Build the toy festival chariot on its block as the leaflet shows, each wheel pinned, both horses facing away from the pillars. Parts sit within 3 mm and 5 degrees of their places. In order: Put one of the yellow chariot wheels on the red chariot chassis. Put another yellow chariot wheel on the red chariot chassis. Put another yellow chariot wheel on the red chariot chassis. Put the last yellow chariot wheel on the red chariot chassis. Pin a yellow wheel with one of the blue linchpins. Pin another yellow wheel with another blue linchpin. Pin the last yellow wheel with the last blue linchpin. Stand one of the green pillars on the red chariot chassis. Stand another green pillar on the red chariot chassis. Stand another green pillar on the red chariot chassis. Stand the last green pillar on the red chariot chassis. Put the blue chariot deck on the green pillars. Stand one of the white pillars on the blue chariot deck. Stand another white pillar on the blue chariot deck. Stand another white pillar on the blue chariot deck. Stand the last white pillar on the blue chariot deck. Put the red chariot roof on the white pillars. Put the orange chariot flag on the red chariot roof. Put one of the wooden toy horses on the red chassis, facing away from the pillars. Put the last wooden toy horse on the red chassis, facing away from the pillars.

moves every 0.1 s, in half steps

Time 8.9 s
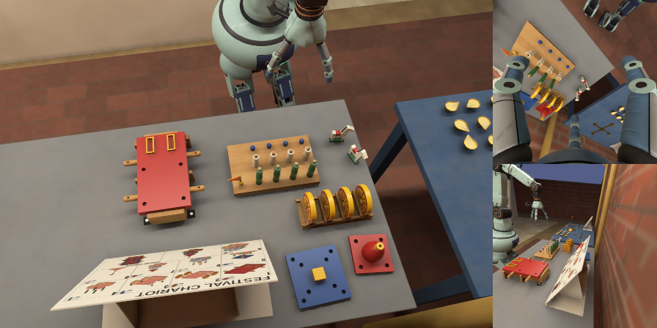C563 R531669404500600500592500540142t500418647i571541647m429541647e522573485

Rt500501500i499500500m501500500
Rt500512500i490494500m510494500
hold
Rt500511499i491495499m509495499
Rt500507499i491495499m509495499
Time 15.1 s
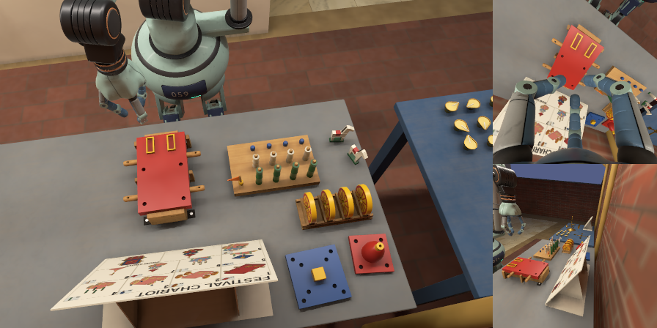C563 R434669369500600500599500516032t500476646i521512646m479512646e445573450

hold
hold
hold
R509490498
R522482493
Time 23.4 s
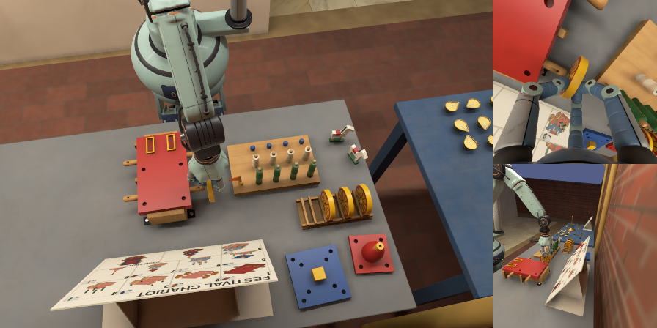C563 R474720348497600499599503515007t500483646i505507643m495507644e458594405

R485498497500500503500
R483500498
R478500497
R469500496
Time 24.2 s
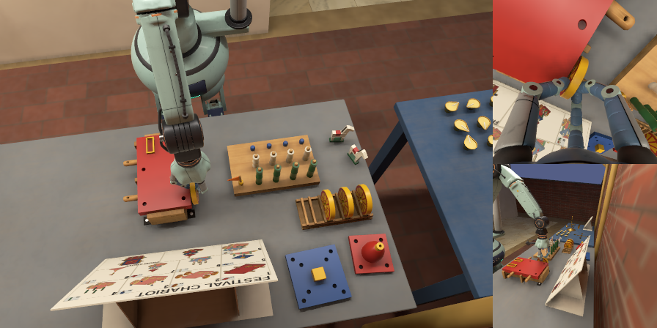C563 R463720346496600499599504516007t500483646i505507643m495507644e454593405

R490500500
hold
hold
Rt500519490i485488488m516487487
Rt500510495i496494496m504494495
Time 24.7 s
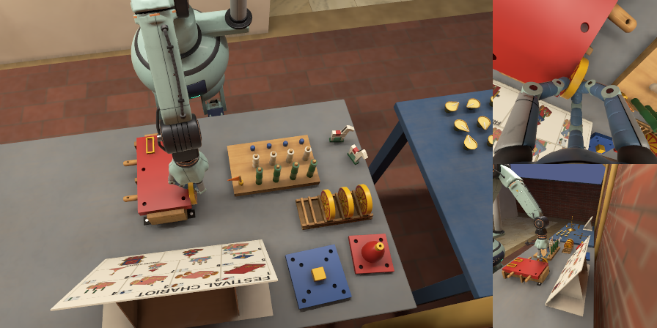C563 R462720346496600499599504516007t500483646i505507643m495507644e453593405

Rt500499499i509502502m491502501
Rt500495501i514505504m486505503
Rt500494500i516505504m484505503
Rt500495501i514504503m487504503
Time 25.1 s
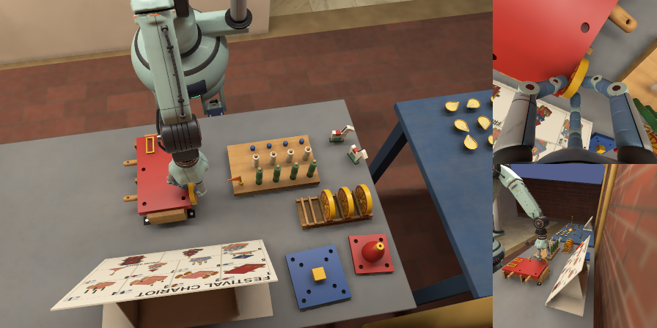C563 R462720346496600499599504516028t500477646i519511646m481511646e453593405

Rt500498500i505501501m495501501
Ri499500500m501500500
Rt500501500
hold
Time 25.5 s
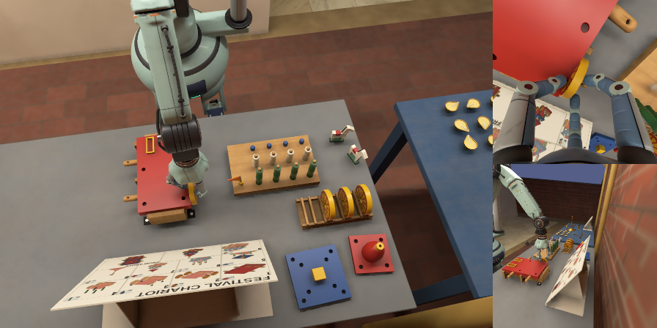C563 R462720346496600499599504516030t500477647i520512647m480512647e453593405

hold
hold
R500478500t500499500i501501500m499500500
R500454500
R504428499
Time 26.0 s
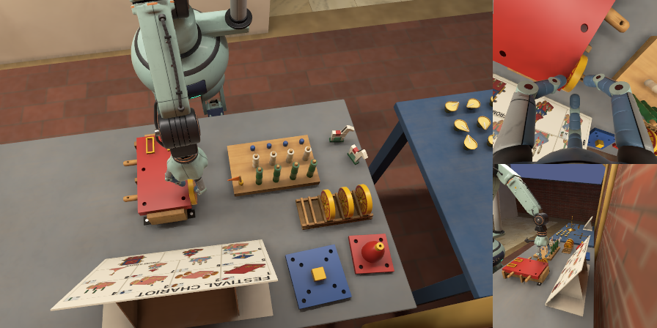C563 R462713346496600499599504516032t500476647i521512647m479512647e453591408

R516416498i501500500
R544434494502500499500
R574464491
R601492487
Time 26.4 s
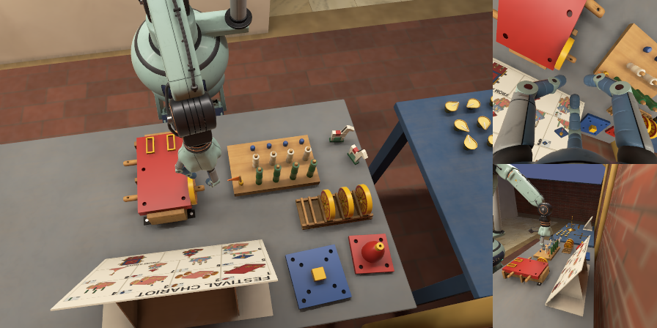C563 R471701345496600499599504516032t500476647i521512647m479512647e455587413

R619508484500500497500
R626514483
R627514485
R627514485500500497500
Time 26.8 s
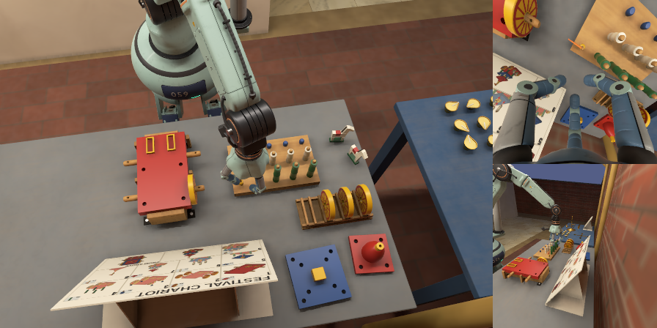C563 R502704341497600500599503516032t500476647i521512647m479512647e466594407

R625516485
R627516485499500496500
R627514485
R626514483
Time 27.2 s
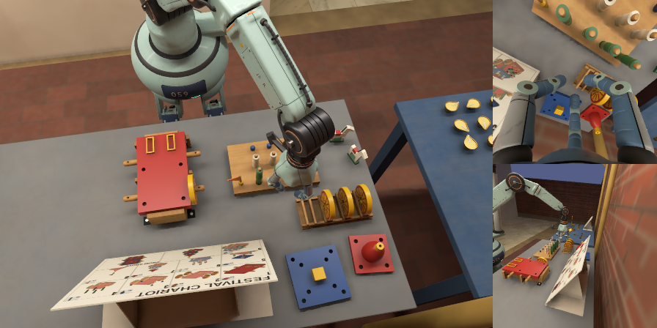C563 R530707338498600500599502516032t500476647i521512647m479512647e480606402

R623516483500500497500
R613516486
R594516488499500496500
R562522492
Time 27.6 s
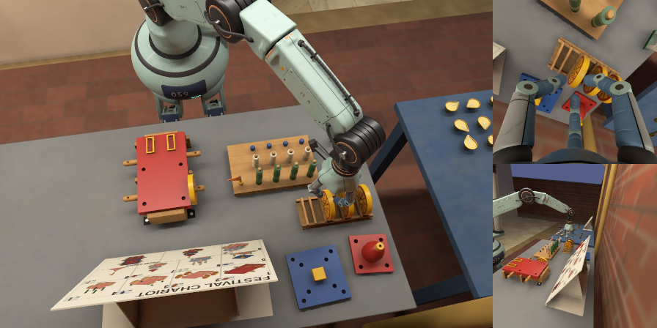C563 R551710335499600500599501516032t500476647i521512647m479512647e495623397

R530528497
R509518498
hold
R499500498
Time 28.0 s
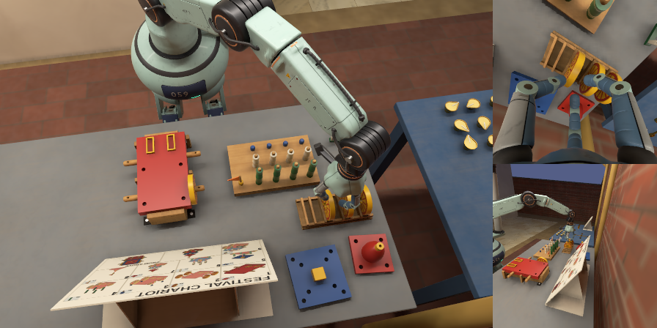C563 R555713335500600500599500516032t500476647i521512647m479512647e497628397

hold
R499502498
R500512500
R500522500
R502528499
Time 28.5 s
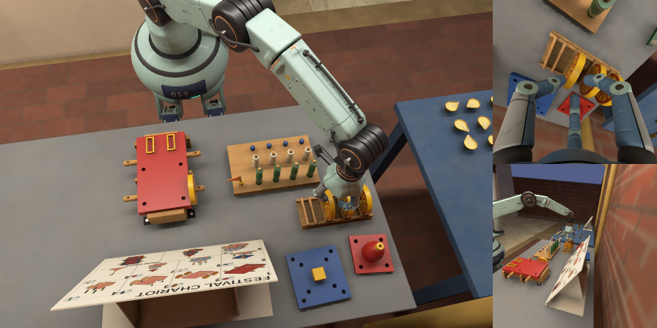C563 R555715335500600500599500516032t500476647i521512647m479512647e497629396

R500528500
R500526500
R500522500
hold
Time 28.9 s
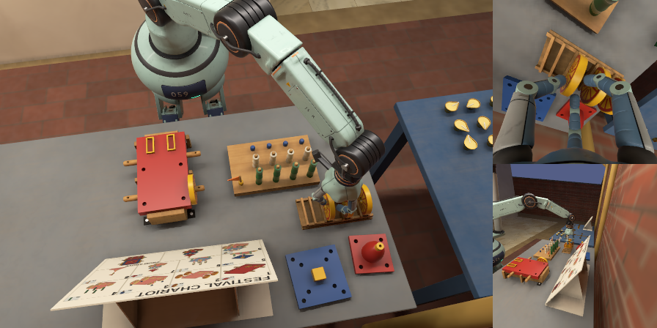C563 R555721335500600500599500516032t500476647i521512647m479512647e498631395

R500504500
Rt500505500i495497500m505497500
hold
Rt500505500i495497500m505497500
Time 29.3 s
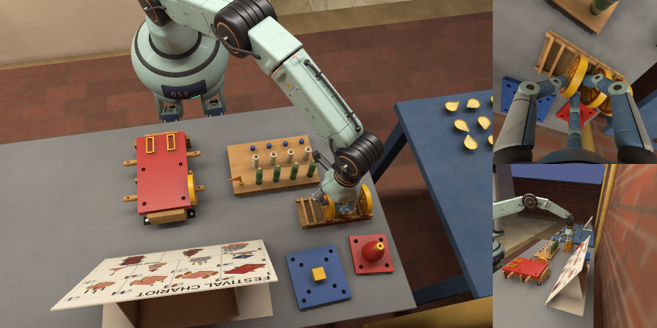C563 R555722335500600500599500516025t500479647i518510647m482510647e498631395

Rt500505500i495497500m505497500
Rt500505500i495497500m505497500
Rt500500499i495497500m501500500
Rt500499499i494496499m500500499
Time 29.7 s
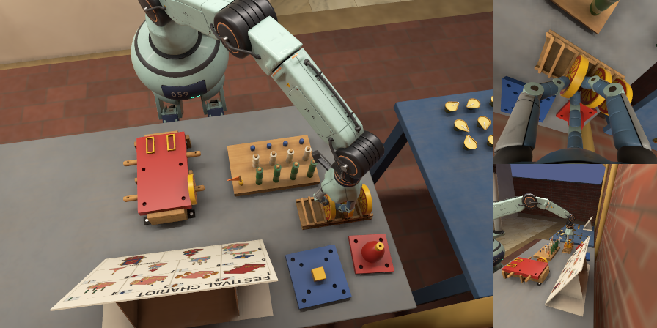C563 R555722335500600500599500516018t500482648i514509648m486509648e498631395

Ri494496499
Rt500507498i494496497m507495497
Rt500516494i487491491m517490491
Rt500523489i480486484m525485484
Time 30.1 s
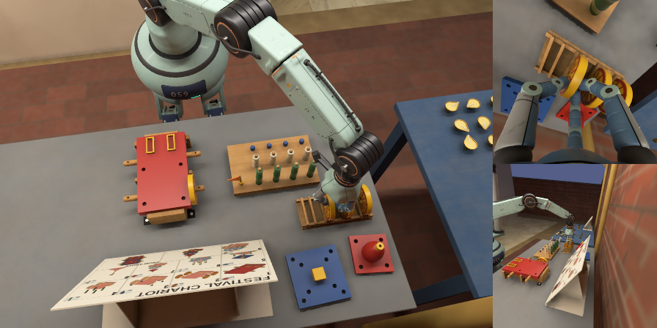C563 R555722335500600500599500516011t500482647i508507646m491507645e498631395

Rt500524487i480484483m521485484
Ri482484485m516485487
Ri483484485m515485488
Rt500522488i484483486m514485488
Rm514484488
hold
R500496500i485482486
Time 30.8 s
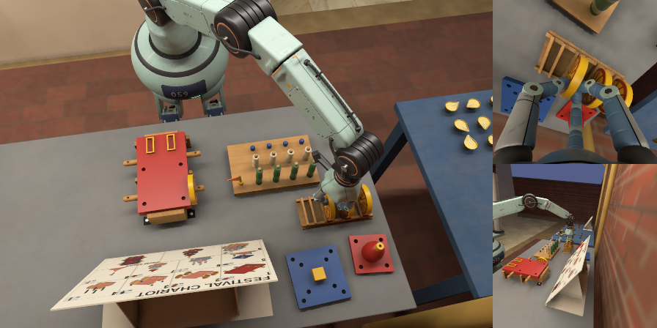C563 R555722335500600500599500516007t500482647i506506645m494506644e498631395

R500478500t500523487m513483487
R501454502
R501422502
R497398500t500523488i480486484m519487485
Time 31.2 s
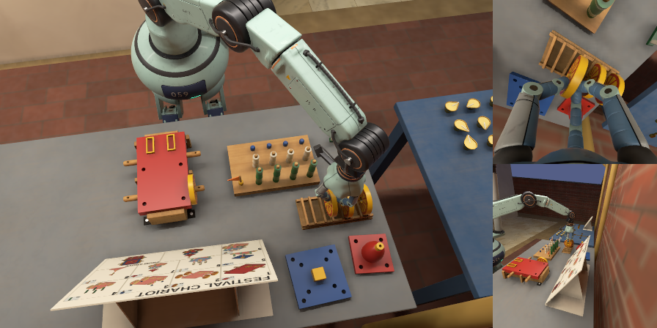C563 R555712335500600500599500516007t500482647i506506644m494506644e497627397

R487394500
R471410502
R438444505
R403480509i480485483m518486485
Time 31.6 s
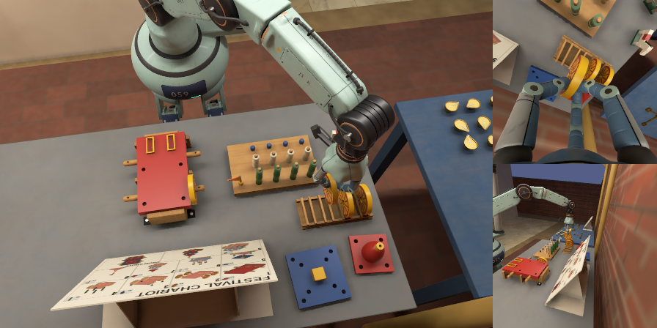C563 R550694335500600500599500516007t500483647i506507644m495507644e491615400

R385502511
R375510511
R374512514
R375512521
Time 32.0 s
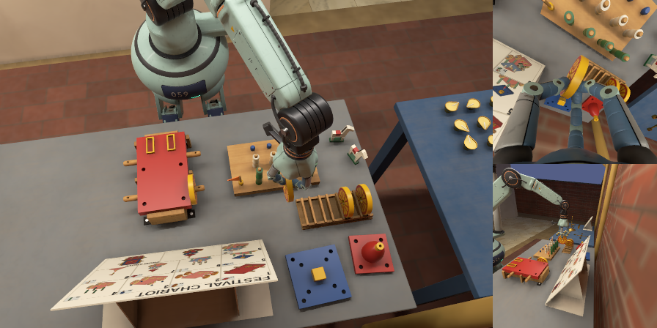C563 R521695338501600500599499516007t500483647i505507644m495507644e475600405

R378514536
R386514552
R393514570
R401512581
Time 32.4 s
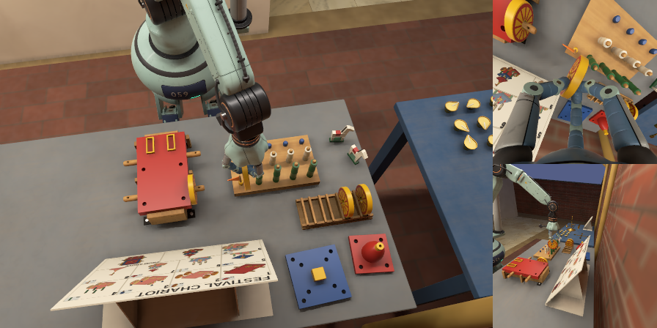C563 R499698346501600500599499516007t500483647i505507644m495507644e462588414

R406512588
R410516590
R418524586
R431536574
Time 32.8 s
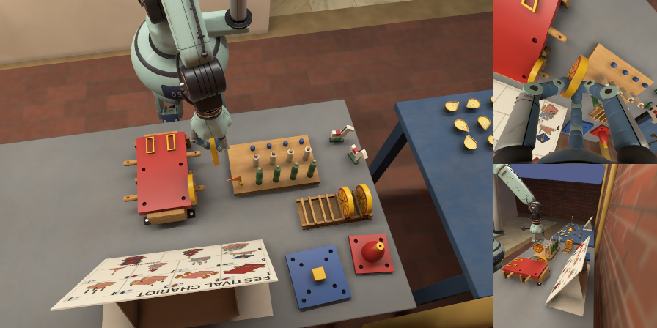C563 R476702368501600499599499516007t500483647i505507644m495507644e453580428

R454560545
R477578523
R493570508
R498546501
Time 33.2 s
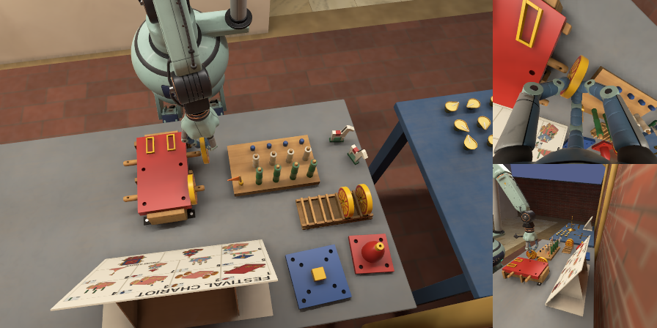C563 R469717374500600500599500516007t500483647i505507644m495507644e453582422

R500522500
R500506500498502501500
hold
hold
